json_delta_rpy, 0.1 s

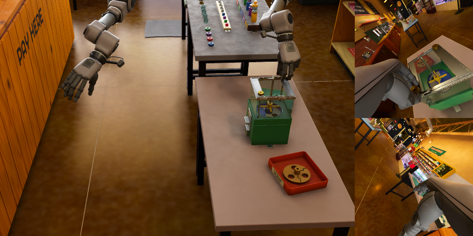R 685 -275 285, 31 -29 -90, 92 -15 37, 96, tips 15 -12 123, 26 105 124, 5 106 125, -16 106 122, -40 102 103. L 331 448 254, 0 1 -100, -92 -40 -1, 20, tips 15 -28 124, 22 -62 125, 5 -64 125, -12 -43 55, -28 -40 51. Base. Camera 1970 385 1179, -79 -18 -58, -22 98 -1

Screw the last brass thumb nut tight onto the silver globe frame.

{"left": {"grip": 0.35, "thumb": {"thumb_x": 0.0, "thumb_y": 2.4, "thumb_z": 0.0}, "index": {"index_x": 0.5, "index_y": -3.1, "index_z": 0.0}, "middle": {"middle_x": 0.0, "middle_y": -2.2, "middle_z": 0.0}, "ring": {"ring_x": 0.0, "ring_y": 1.5, "ring_z": 3.0}, "little": {"little_x": 0.4, "little_y": 1.0, "little_z": 2.5}}}
